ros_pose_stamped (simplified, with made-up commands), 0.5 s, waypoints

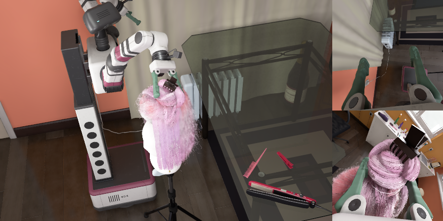R 264 -677 592, 0 -86 -52, -91 -22 36, 82. L 242 275 390, 61 23 -76, 31 -95 -5, 100. Camera 103 -1739 1480, 10 74 -67, 98 -19 -6
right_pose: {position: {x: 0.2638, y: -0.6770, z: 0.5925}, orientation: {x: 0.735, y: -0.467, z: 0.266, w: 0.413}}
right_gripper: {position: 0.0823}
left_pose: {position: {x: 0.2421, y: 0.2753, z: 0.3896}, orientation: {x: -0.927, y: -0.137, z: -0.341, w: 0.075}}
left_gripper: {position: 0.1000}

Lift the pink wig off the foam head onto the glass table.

right_pose: {position: {x: 0.2634, y: -0.6765, z: 0.5929}, orientation: {x: 0.735, y: -0.467, z: 0.266, w: 0.413}}
right_gripper: {position: 0.0735}
left_pose: {position: {x: 0.2419, y: 0.2756, z: 0.3895}, orientation: {x: -0.927, y: -0.137, z: -0.341, w: 0.075}}
